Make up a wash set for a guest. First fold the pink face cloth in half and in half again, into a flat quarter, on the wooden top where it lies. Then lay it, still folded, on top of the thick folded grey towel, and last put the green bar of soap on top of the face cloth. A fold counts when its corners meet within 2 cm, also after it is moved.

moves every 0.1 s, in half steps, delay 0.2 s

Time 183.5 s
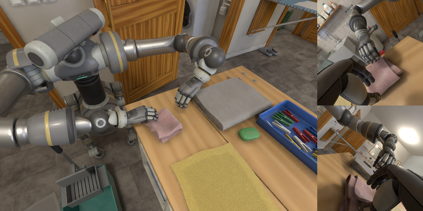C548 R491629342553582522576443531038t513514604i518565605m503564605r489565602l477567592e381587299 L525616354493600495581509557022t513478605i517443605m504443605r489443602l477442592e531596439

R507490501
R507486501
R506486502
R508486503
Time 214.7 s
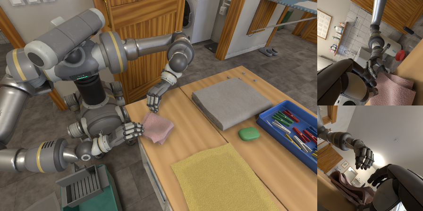C548 R479634330586543529541410513048t513509604i518569605m503571605r489570602l477570592e357628301 L496620347496590457582528550002t513468604i517454606m504454605r489453602l477451592e527599452

R503488502499510504500t500504500i500496500m500495500r500496500
R506492505499506504500t500504500i500496500m500495500r500495500l500496500
R508494506499504504500t500504500i500497500m500496500
R508496506m500499500r500495500l500495500
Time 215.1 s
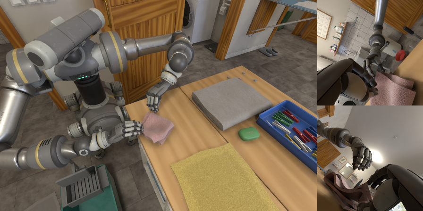C548 R480632330586546523544411512037t513514604i518564605m503564605r489564602l477565592e356635303 L496620347496590457582528550002t513468604i517454606m504454605r489453602l477451592e527598452

R505498504499500502500t499500500m500499500r500499500l500499500
R502500501t500501500i500499500m500499500r500499500l500499500
Rt500507499i500496499m500497499r500497500l500497500
Rt501512498i500494499m500496499r500495500l500495500
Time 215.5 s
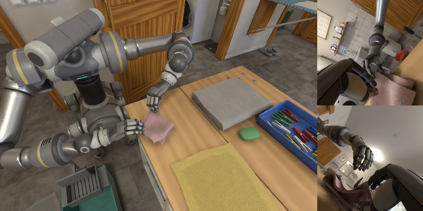C548 R481631331586547522546412512033t513516605i518562605m503562605r489561602l477562592e357636304 L496620347496590457582528550002t513468604i517454606m504454605r489453602l477451592e527598452

Rt501509498r500495500
Rt500503499m500498500r500496500l500496500
Rt500499500m500498500r500497500
Rt500498501
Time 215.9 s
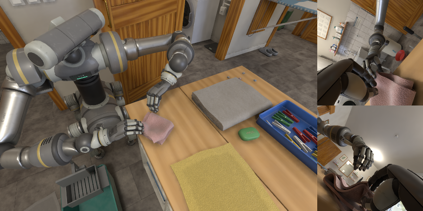C548 R481631331586547522546412512019t513525603i518556604m503558605r489555602l476557592e357636304 L496620347496590457582528550002t513468604i517454606m504454605r489453602l477451592e527598452

Rt500498501i500501500
Rt500498501i500501501r500499500l500499500
Rl500498500
Rr500499500
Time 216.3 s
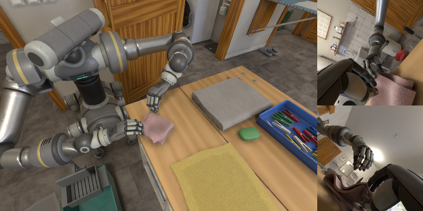C548 R481631331586547522546412512022t513522604i518557605m503557605r489553602l476555592e357636304 L496620347496590457582528550002t513468604i517454606m504454605r489453602l477451592e527598452

Ri500499500r500498500
hold
R499500504500502500500t500499500m500500501r500501500l500501500
R497500510500508500500i500501500r500503500l500503500
R499498514502514501500t500496500i500504500m500504500r500508500l500508500e503582548
R500498516500518503500i500505500m500505500r500508500e511584554
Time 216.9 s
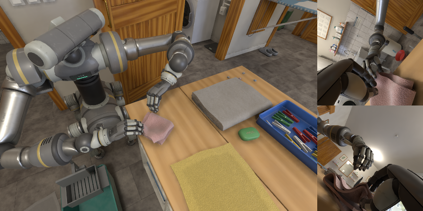C548 R481631331586547520546412511023t513521604i518557605m503557605r490552602l476554592e357641307 L496620347496590457582528550002t513468604i517454606m504454605r489453602l477451592e527598452

R506496515500518503500i500503500m500503500r500506500l501506500e521574554
R512496514499518504500t500495500i500505500m500505500r500507500l501507500
R517496508499518504500t500493500i500507500m500506500r500508500l500508500
R518496499499516504500
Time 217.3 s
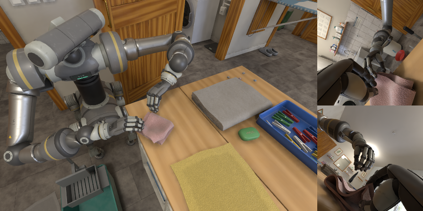C548 R481631334587549510549413505031t513518604i518561605m503561605r489561602l477562592e361657318 L496620347496590457582528550002t513468604i517454606m504454605r489453602l477451592e527599452

R514498496500510503500i500503500m500503500
hold
R502500501500502500500
hold
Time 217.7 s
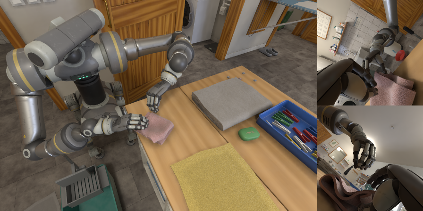C548 R484630334586551501551414500043t513512604i518568605m503567605r489568602l476569592e365663324 L496620347496590457582528550002t513468604i517454606m504454605r489453602l477451592e527599452

hold
R498500499500498500500
R498500496500496500500
R495500491499492502500
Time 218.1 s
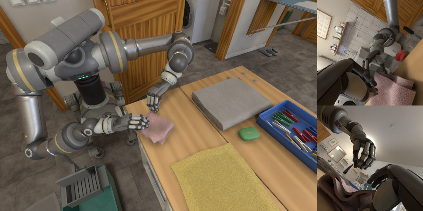C548 R485630334586551501551414500044t513511604i518568605m503567605r489568602l476569592e366663324 L496620347496590457582528550002t513468604i517454606m504454605r489453602l477451592e527599452

R493502487499490502500
R492502484500492500500
R496502489
R498500496500498500500
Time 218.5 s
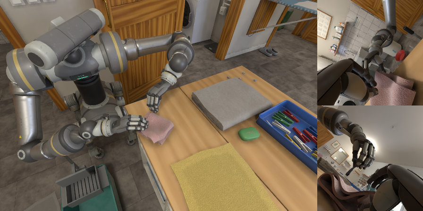C548 R483630332585552506552415503044t513511604i518568605m503567605r489568602l476569592e362656317 L496620347496590457582528550002t513468604i517454606m504454605r489453602l477451592e527599452

hold
hold
R495502493t500499500i500501500m500501500r500501500l500501500
R490502490
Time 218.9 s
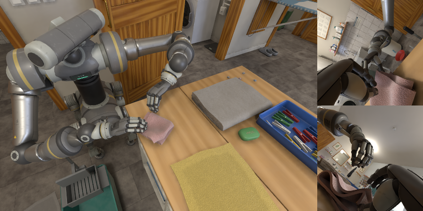C548 R483630331585552507552414504044t513511604i518568605m503567605r489568602l476569592e361655316 L496620347496590457582528550002t513468604i517454606m504454605r489453602l477451592e527599452

R482498496
R475496509500500503500
R474498520499502504500
R481498531499504504500
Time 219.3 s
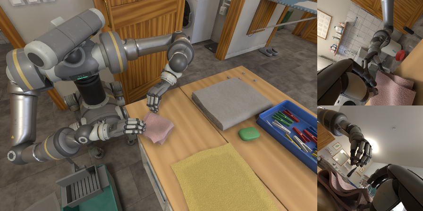C548 R480630330585552507552415504045t513511604i518568605m503568605r489569602l476570592e358654316 L496620347496590457582528550002t513468604i517454606m504454605r489453602l477451592e527599452

R499500537501504506500
R512500533
R512500520500502503500
R504500508
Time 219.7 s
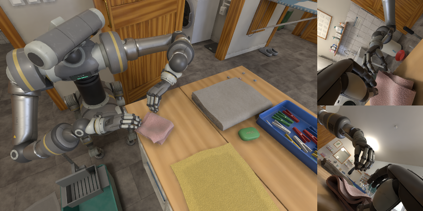C548 R478630337583555505555417503045t513511604i518568605m503568605r489569602l476570592e360660321 L496620347496590457582528550002t513468604i517454606m504454605r489453602l477451592e527599452

hold
hold
R496504489498502499500i500499500m500499500r500499500l501499500
R494508478498506499500t500501500i500498500m500498500r500498500
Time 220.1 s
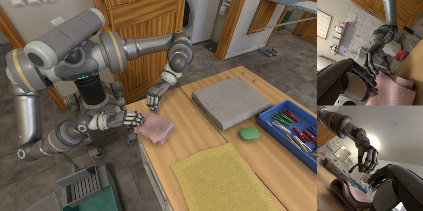C548 R479630339583556504556417502045t513511604i518568605m503568605r489569602l476570592e361661322 L496620347496590457582528550002t513468604i517454606m504454605r489453602l477451592e527599452

R500508474500506500500t500505500m500499500l500498500
R509504479500504500500t500502500m500499500l500500499
R515500484t500503500i500498500m500499500r500499500l500499500
R516496490t500507500i500496500m500497500r500494500l500494500
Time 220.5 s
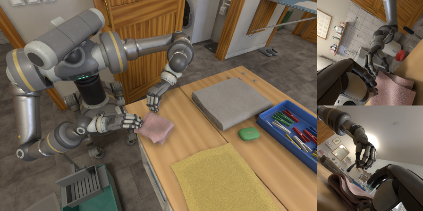C548 R478632334583556501556417501041t513513604i518567605m503567605r489567602l477569592e360661322 L496620347496590457582528550002t513468604i517454606m504454605r489453602l477451592e527599452

R512492494t500502500i500497500r500497500l500497500
R510492497t500504500i500498500r500496500l500495500
R506494499t500498500m500499500r500501500l500501500
hold
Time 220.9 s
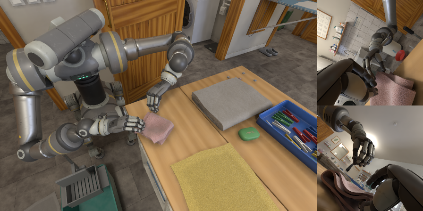C548 R481631332583556501556417501034t513517604i518564605m503564605r489563602l477565592e363660321 L496620347496590457582528550002t513468604i517454606m504454605r489453602l477451592e527599452

hold
hold
R503500500r500498500l500498500
R504500498502502501500t500505500i500497500m500499500r500495500l500495500
R504502498t500501500i500499500r500498500l500499500
